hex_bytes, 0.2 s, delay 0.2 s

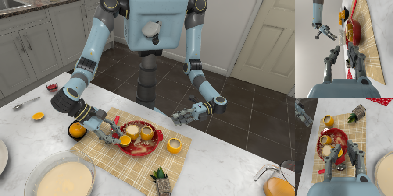R -72 557 414, 72 69 -9, -35 25 -90, 20. L 167 591 556, -94 15 -31, 14 99 4, 23. Camera 1454, 5 65 76, 100 -7 0

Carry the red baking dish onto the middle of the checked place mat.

7F97E37C98008008008428157D57D9800800800840
